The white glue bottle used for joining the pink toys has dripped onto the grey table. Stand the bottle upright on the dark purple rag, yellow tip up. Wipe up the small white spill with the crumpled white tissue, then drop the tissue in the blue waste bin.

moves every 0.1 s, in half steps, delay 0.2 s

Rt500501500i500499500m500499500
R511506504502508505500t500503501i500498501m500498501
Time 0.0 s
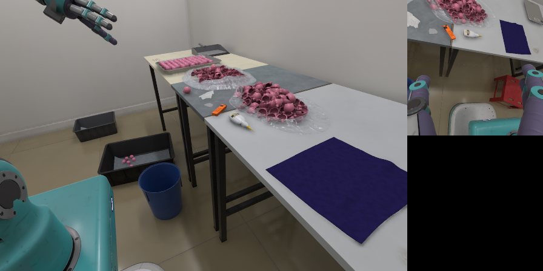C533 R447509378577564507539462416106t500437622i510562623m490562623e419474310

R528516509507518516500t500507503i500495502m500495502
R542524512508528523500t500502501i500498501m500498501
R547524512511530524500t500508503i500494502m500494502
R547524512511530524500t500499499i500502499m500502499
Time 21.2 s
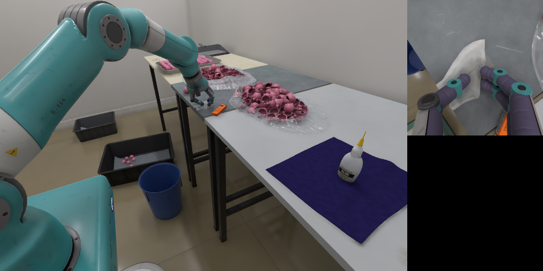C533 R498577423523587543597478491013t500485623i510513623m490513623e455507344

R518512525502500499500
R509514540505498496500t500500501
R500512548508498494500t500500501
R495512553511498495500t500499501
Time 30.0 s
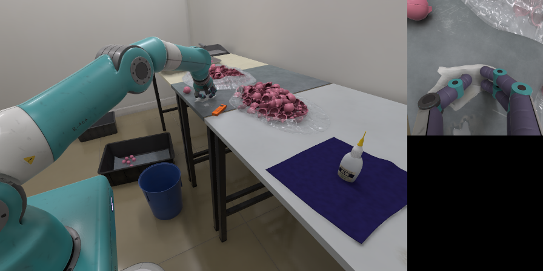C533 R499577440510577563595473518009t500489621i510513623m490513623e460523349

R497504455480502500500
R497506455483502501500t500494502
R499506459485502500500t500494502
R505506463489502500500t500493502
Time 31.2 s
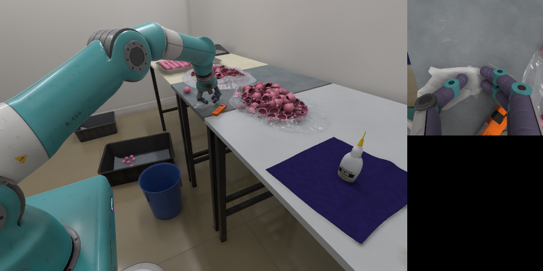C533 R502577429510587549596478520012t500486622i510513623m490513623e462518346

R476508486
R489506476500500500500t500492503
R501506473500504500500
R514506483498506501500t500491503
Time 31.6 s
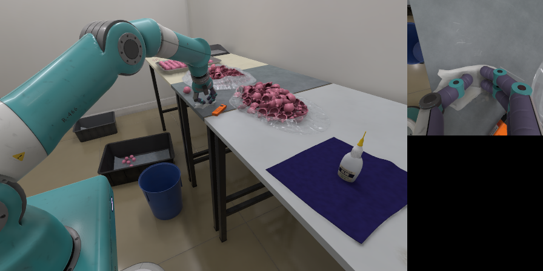C533 R498577427509586550595478521008t500490622i510513623m490513623e459512344

R521508493t500491502
R519510509
R511512519
R496512521499498498500t500499501
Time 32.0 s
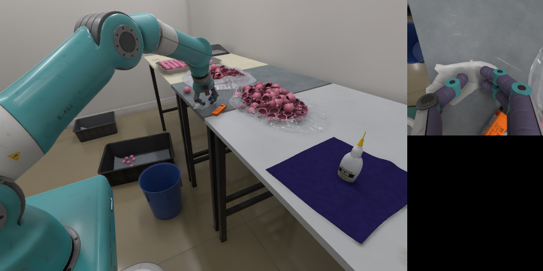C533 R500577426510586550596478519016t500482623i510513623m490513623e460512344

R481512517499496498500t500500501
R476510504499496498500
R475510494t500496501
R483508481t500494502
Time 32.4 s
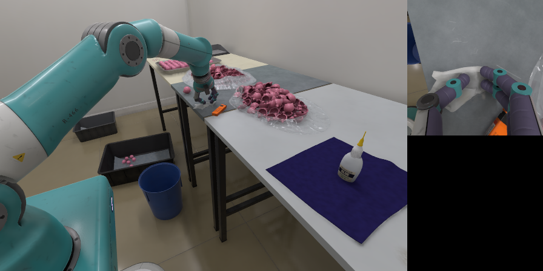C533 R498577428509586550595478521010t500488622i510513623m490513623e460514345

R496506476498502501500t500493502
R511506480498504501500t500492503
R520506491498504501500t500492503
R518508507t500493502
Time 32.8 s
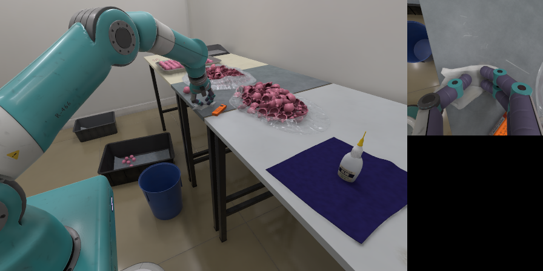C533 R497577425510586550595477520011t500487622i510513623m490513623e459509343

R514510518
R500512524500498500500t500498501
R486512524500496500500t500499501
R478510514499496498500t500499501
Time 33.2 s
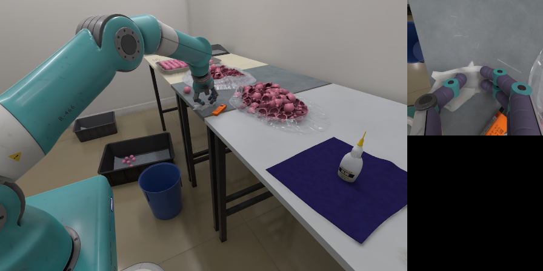C533 R499577427509586549595478520015t500484623i510513623m490513623e460513345

R475510502499496498500
R477508488
R488506477498502501500t500493502
R503506477498504501500
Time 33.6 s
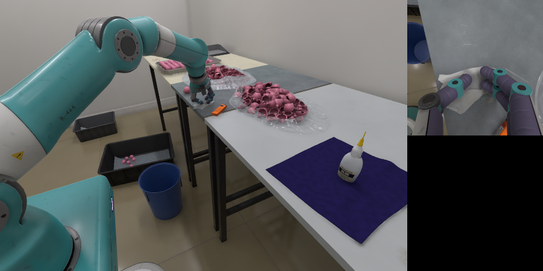C533 R495577428509586550595477523009t500489621i510513623m490513623e458511345

R516506486498504501500t500492503
R521508502
R517508514t500494502
R506512524t500497501
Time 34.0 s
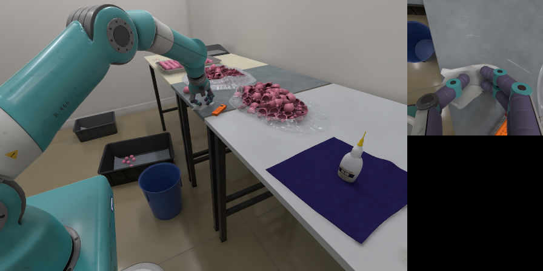C533 R496577425509586550595478521015t500484623i510513623m490513623e459510343

R492512526499498498500t500498501
R480510520499496498500t500498501
R475510509500496500500
R475508494500498500500t500496502
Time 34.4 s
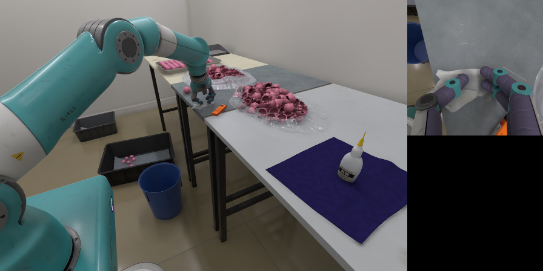C533 R496577429508587549595478523012t500487622i510513623m490513623e459514346

R481508482
R493506490502500499500t500493503
R506506504504502500500t500492503
R512508523509502500500
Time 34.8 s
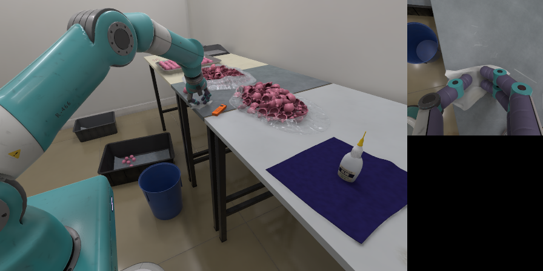C533 R493577427508586550594477523009t500489622i510513623m490513623e457509344

R515510539511502500500t500493502
R519510546511500500500
R519510548511500500500
R519510548513502499500
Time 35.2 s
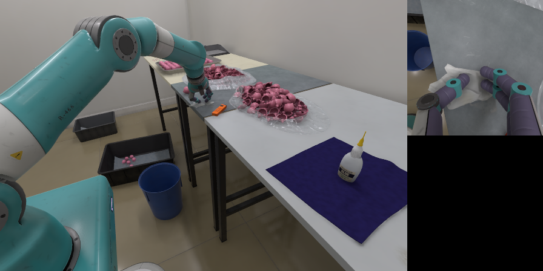C533 R495577434508582556595476521013t500485623i510513623m490513623e459515346

R518512545512502497500t500497501
R511512530
hold
R502510505500502500500t500498501
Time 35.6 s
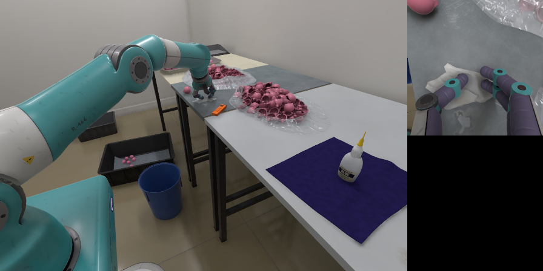C533 R498577441509578562595474519013t500485622i510513623m490513623e461526350

hold
hold
R491510489491498500500t500498501
R482508475483496501500t500499501
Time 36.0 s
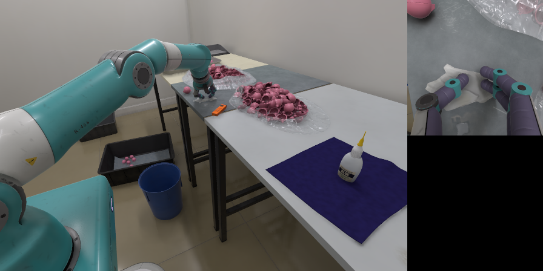C533 R498577442509578562595474519013t500485622i510513623m490513623e461527350

R476508467478496501500
R476506467478496501500
R476506467480498500500t500494502
R480506465485498500500
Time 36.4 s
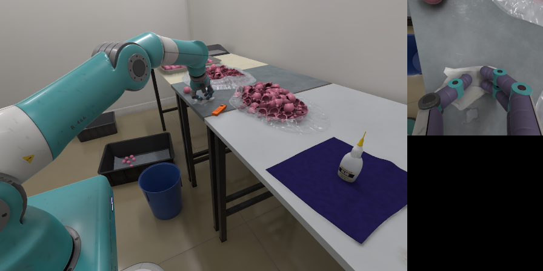C533 R495577436507585553594477524009t500490621i510513623m490513623e459522349

R489506465491500500500t500493502
R502506464496504500500t500492503
R511506466
R516506471498504501500t500492503
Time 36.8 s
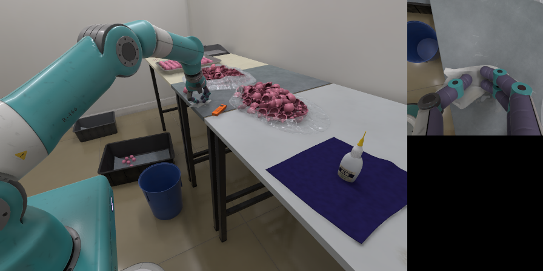C533 R492577430508588547594478526010t500489621i510513623m490513623e457513346

R512508492
R506508513
R496510526498498501500t500495501
R487510530498496501500
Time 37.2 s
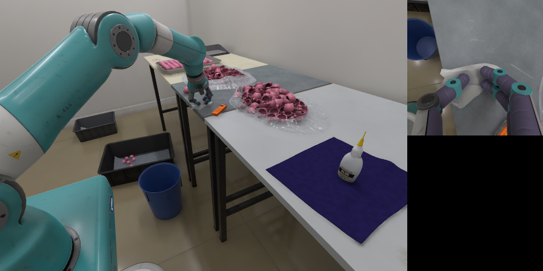C533 R494577427508588547595479524013t500485623i510513623m490513623e458512345

R481510526497496499500
R479508516499496498500
R485508496
R495508478500502500500
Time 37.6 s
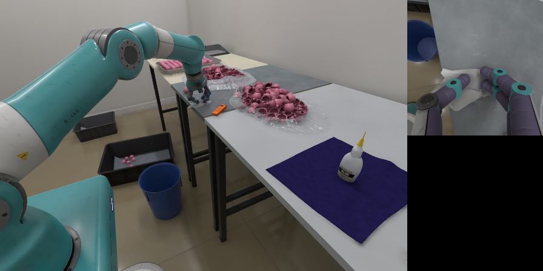C533 R492577432507588547594479527011t500487621i510513623m490513623e457517348

R506506469
R512506468498506501500
R515508485
R510508502
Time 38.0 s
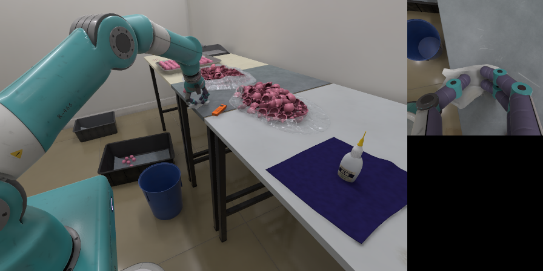C533 R492577427507588547594479526012t500486622i510513623m490513623e457510345

R502510519498498501500t500496502
R493510529500496500500
R483510530499496498500t500498502
R478510525499496498500
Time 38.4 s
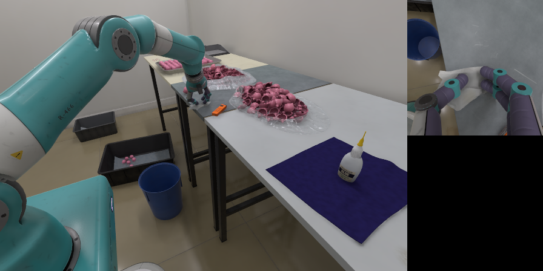C533 R492577429506588547594479526013t500485622i510513623m490513623e457514346

R485508505
R494508483500500500500
R502508471500504500500
R510508469498506501500t500493503
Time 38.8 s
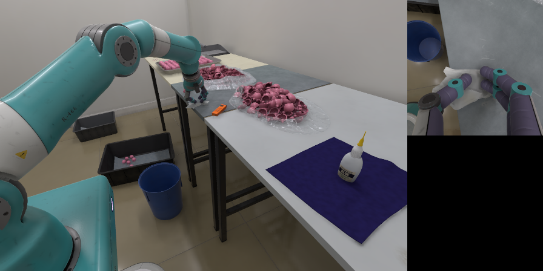C533 R490577431506588547594478528009t500489622i510513623m490513623e456513347

R517508479t500492503
R518508492498504501500
R509510511
R500512524497498499500t500495501
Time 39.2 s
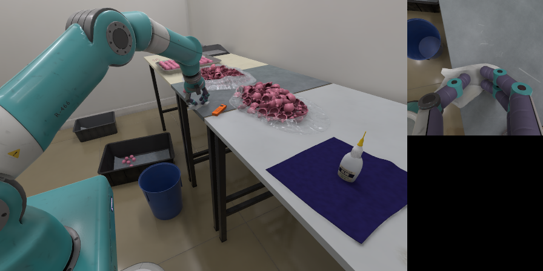C533 R492577427507588547594479525013t500485623i510513623m490513623e457510345

R489512534499494498500t500497501
R483512530499494498500t500497501
R483510512t500496501
R488510492
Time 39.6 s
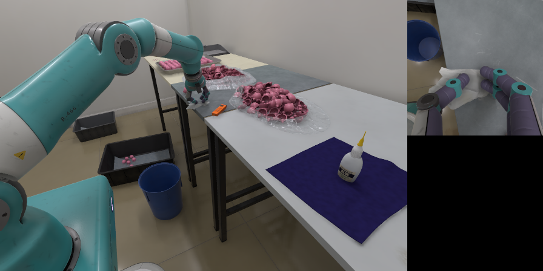C533 R491577431506588547594479528012t500487622i510513623m490513623e457516348

R497508477500502500500
R507506471500504500500
R516506473498506501500t500493502
R519508483498506501500t500493502
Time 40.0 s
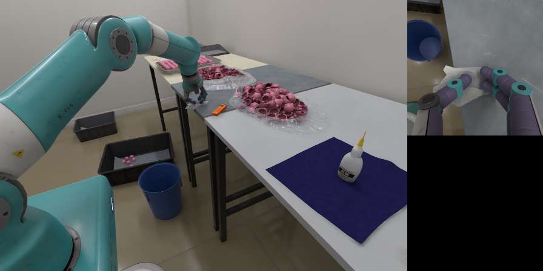C533 R490577429506588547594478527011t500488621i510513623m490513623e456511346

R512508501498502501500
R505510520
R507510534504500498500t500497502
R510510542510500498500t500498502
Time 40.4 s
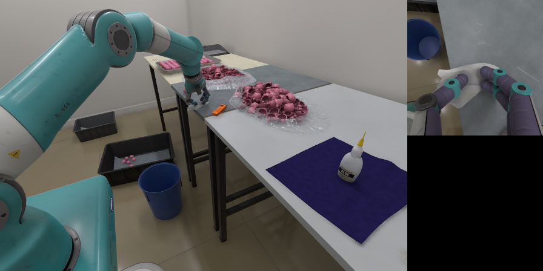C533 R492577428507588547594479526014t500484622i510513623m490513623e457512346

R515510544516502497500
R519510546519502498500
R519510546519502498500t500498501
R517512543517502499500
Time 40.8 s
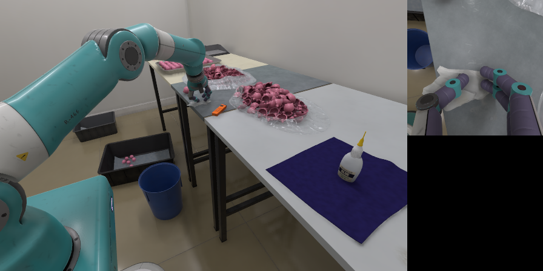C533 R494577436508583555594476523013t500485623i510513623m490513623e459519348

R512510527511502500500t500498501
R506510513t500498501
R502510505502502499500
hold
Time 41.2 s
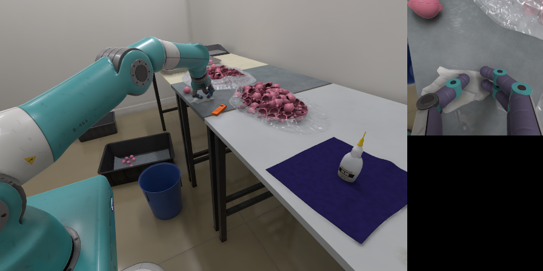C533 R497577442508578562594474520012t500486622i510513623m490513623e460526350

hold
R491508489487498499500t500498501
R482508475476496500500
R478506466474496501500
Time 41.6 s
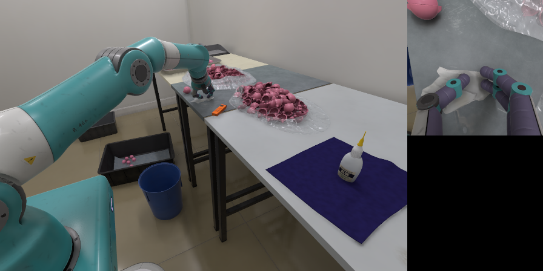C533 R496577441508579560594475521010t500488622i510513623m490513623e460526350

R479506463476498500500
R480506461483498501500t500494502
R482506460t500493503
R488506459496498502500t500492503
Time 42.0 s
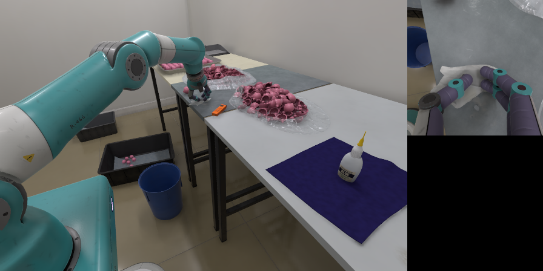C533 R492577434507588548594478527008t500490621i510513623m490513623e458520349

R495506460498494501500
R508506470498488501500t500492503
R515506485498484501500t500491502
R513508505497480499500
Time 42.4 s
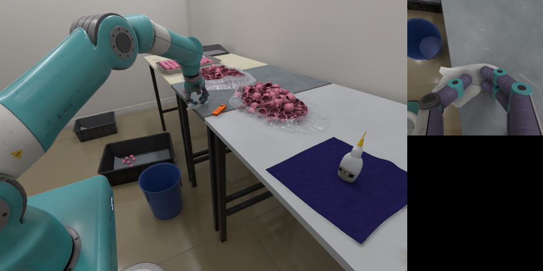C533 R491577427504588548593479531011t500488622i510513623m490513623e457511345

R506510517497476499500
R495510518499474498500
R485510511500474500500t500498501
R489510494500476500500
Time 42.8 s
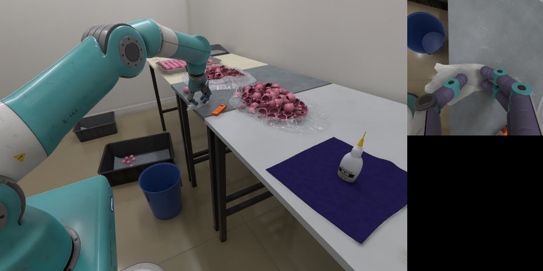C533 R492577429497588547586479546014t500484622i510513623m490513623e460517346

R497508479500478500500t500497502
R510508469498478501500
R519508470498480501500
R525508473498480501500
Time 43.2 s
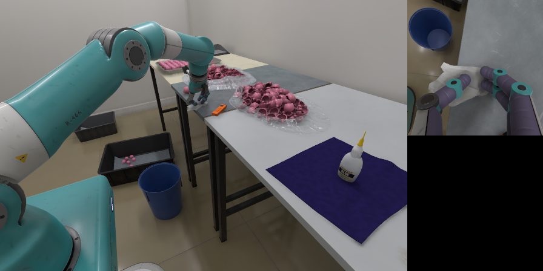C533 R491577426489588546578479559011t500487622i510513623m490513623e462517345

R528508474500482500500
R526508484504484500500
R522508495511484504500
R514510507521486513500t500495502
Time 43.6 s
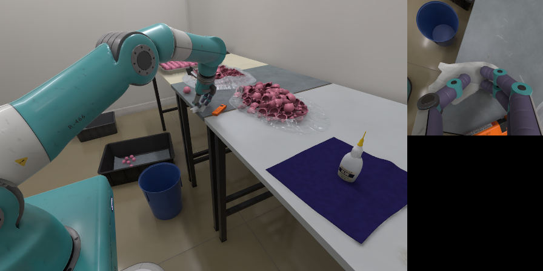C533 R495577421482587546570478568012t500487622i510513623m490513623e466519343

R508512514528488518500
R504512514521494513500
R502512510511498504500t500498501
Rt500499501
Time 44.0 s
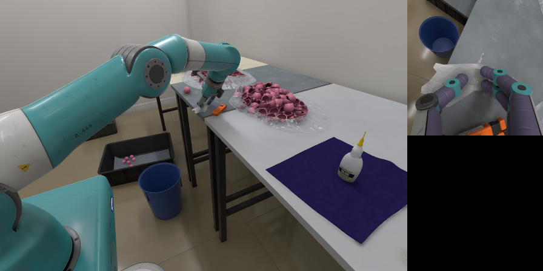C533 R497577423470577557566474570014t500484623i510513623m490513623e471525341

hold
R502510504t500500501
R509510500
R516508497
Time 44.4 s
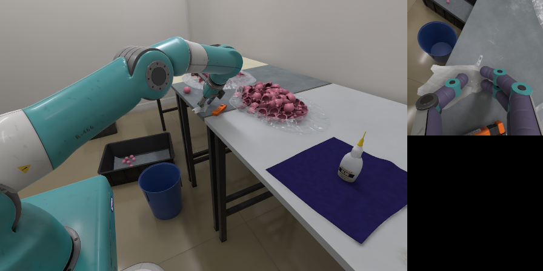C533 R497577423470576558566473570014t500484623i510513623m490513623e472525341

R515496495t500501500
R507482497497502499500t500498500i500502500m500502500
R497478499491514504500
R493484499485526507500t500498499i500503500m500503500
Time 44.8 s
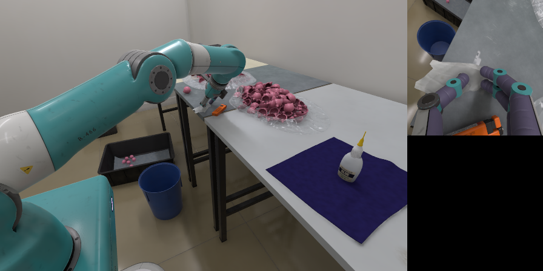C533 R499575423470576558566473570013t500485623i510513623m490513623e472526341

R492492497480532509500t500498499i500503500m500503500
R493494494478532510500t500498499i500503500m500503500
R493494494478532510500t500497500i500504500m500503500
R494494496480532509500t500497500i500504500m500503500
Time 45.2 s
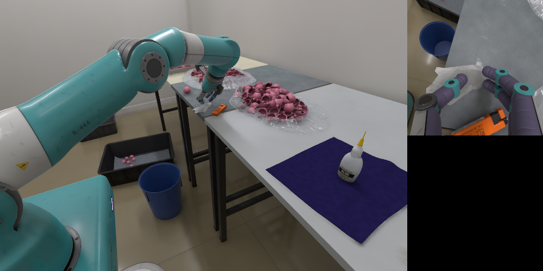C533 R498573422477582553581486557019t500483622i510516623m490516623e469521341

R494494496480532509500t500496500i500504500m500504500
R494494496481534506500i500503500
R491494495481534506500t500496500i500503500m500504500
R493494494483536506500t500497500i500503500m500504500
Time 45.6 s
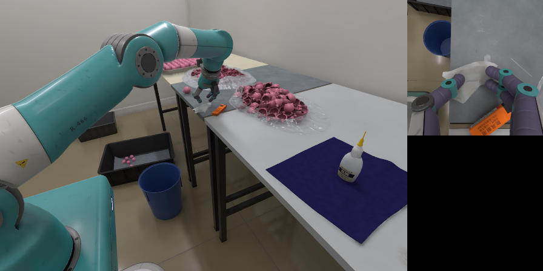C533 R497572421483587546592498538026t500479622i510520623m490520623e467519343

R494496496483536506500t500496500i500504500m500504500
R494494496484536503500i500504500m500503500
R493494494486536502500t500496500i500504500m500503500
R493494494486536502500i500504500m500503500
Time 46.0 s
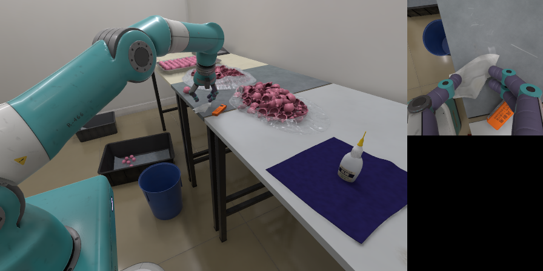C533 R496571420491592538599504513034t500475622i510524623m490524624e464517344

R494494496487538501500t500496500m500504500
R494496496487538499500i500503500m500504500
R493494494488538499500t500496500i500503500m500504500
R493494494490538498500i500504500m500504500
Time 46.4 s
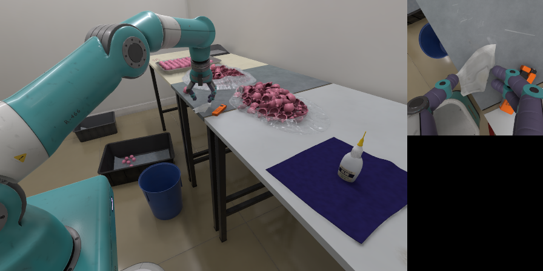C533 R495570419499595531599505486041t500471622i510527623m490527623e460515345

R494494496492538497500t500496500i500504500
R494496496492538497500i500504500m500503500
R494496496494538496500t500496500i500504500m500503500
R491496495495540494500t500496500i500504500m500504500
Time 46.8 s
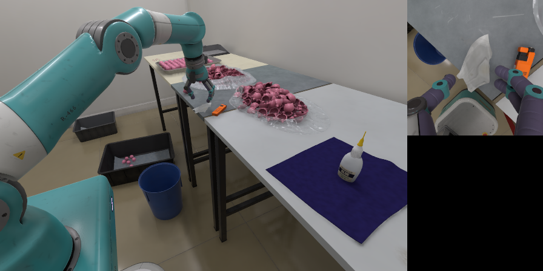C533 R494569418508597523592502460049t500468622i510531623m490531623e457514347

R493494494495540494500m500504500
R494494496495536494500
R497496497498522495500
Rt500499500i500501500
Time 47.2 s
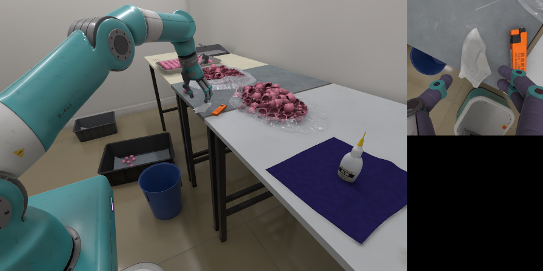C533 R492568416518597516577497437056t500464622i510535623m490535623e454513348

R500500500500502500500
hold
hold
R501514502500502500500t500497500i500503500m500503500
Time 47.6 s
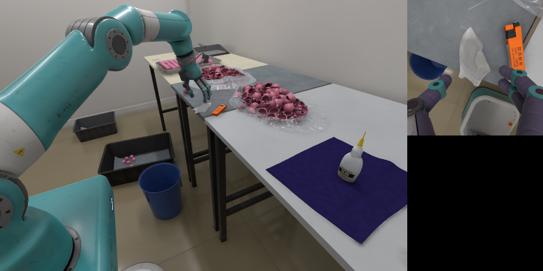C533 R492568416519597515574496433057t500464622i510535623m490535623e453513348

R502530505502506499500t500496500i500504500m500504500
R504538509502506499500t500496500i500505500m500505500
R506538508500506500500t500497500
R508534507500504500500
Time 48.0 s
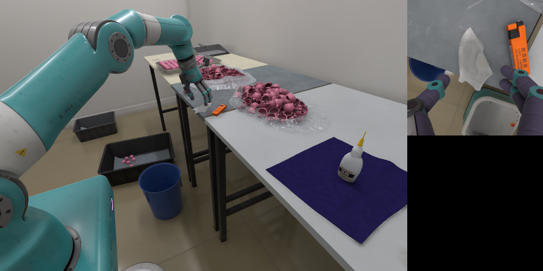C533 R493572417520597515572496431063t500461622i510538623m490538624e453515349

R507530506
R503518503
Rt500502500i500498500m500498500
Rt500507500i500496500m500497500
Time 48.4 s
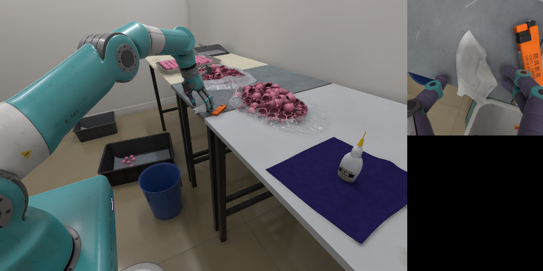C533 R494578418520597515571496430067t500459622i510540623m490540623e454519350

Rt500512500i500492500m500492500
R502508499499500498500t500519498i500488499m500487499
R502508499t500520497i500488499m500485499
Rt500520496i500487498m500484498
